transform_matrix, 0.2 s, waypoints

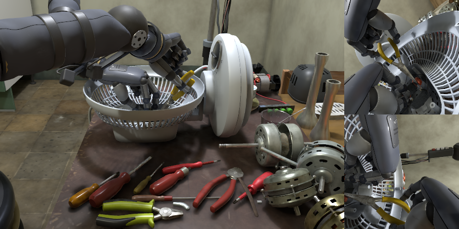R 710 30 136, 64 17 -75, -9 99 15, 31, tips 15 14 124, 15 74 125, 6 45 63, -10 43 56, -22 41 51. L 627 51 50, 39 5 -92, -92 1 -39, 0, tips 14 -40 123, 23 -48 125, 6 -58 125, -10 -41 60, -22 -40 54. Camera 666 -646 396, 3 89 -45, 100 -2 2
right matrix: -0.760 -0.088 0.644 0.710 0.028 0.986 0.167 0.030 -0.650 0.145 -0.746 0.136; gripper: 0.031; thumb: 0.015 0.014 0.124; index: 0.015 0.074 0.125; middle: 0.006 0.045 0.063; ring: -0.010 0.043 0.056; little: -0.022 0.041 0.051
left matrix: 0.011 -0.919 0.394 0.627 -0.999 0.009 0.049 0.051 -0.048 -0.394 -0.918 0.050; gripper: 0.000; thumb: 0.014 -0.040 0.123; index: 0.023 -0.048 0.125; middle: 0.006 -0.058 0.125; ring: -0.010 -0.041 0.060; little: -0.022 -0.040 0.054

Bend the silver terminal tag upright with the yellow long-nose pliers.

right matrix: -0.763 -0.098 0.639 0.713 0.027 0.983 0.182 0.030 -0.646 0.156 -0.747 0.140; gripper: 0.015; thumb: 0.016 0.038 0.120; index: 0.018 0.052 0.120; middle: 0.006 0.045 0.064; ring: -0.010 0.043 0.057; little: -0.022 0.041 0.052
left matrix: -0.006 -0.928 0.372 0.625 -0.999 0.024 0.045 0.054 -0.051 -0.371 -0.927 0.035; thumb: 0.016 -0.041 0.122; index: 0.022 -0.046 0.124; middle: 0.006 -0.051 0.124; little: -0.021 -0.040 0.054
